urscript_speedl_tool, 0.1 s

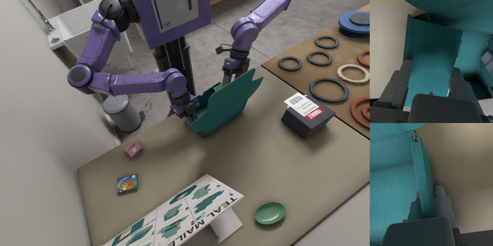R -55 630 401, 27 88 -40, -83 0 -56, 13. L 106 556 523, -22 91 -35, -77 -38 -51, 55. Base. Camera 653, -13 83 55, 99 15 0

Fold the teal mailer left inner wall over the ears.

speedl(in_tool([0.000, 0.000, 0.000, 0.00, 0.00, 0.00]), a=5) # right
rq_move(244) # right
speedl(in_tool([0.002, 0.000, 0.039, 0.61, 0.17, 0.13]), a=5) # left
rq_move(104) # left
set_base([0.000, 0.000, 0.00])
